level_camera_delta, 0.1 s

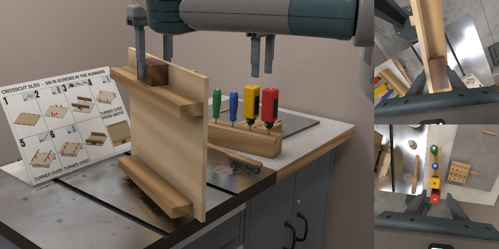R 246 347 1557, 1 100 -1, 66 0 75, 66. L -80 275 1229, 0 100 -1, -88 0 -48, 60. Base. Camera 624, 0 32 95, 100 -1 0

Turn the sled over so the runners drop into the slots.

R501500500 L497492504501534500460 B500500500
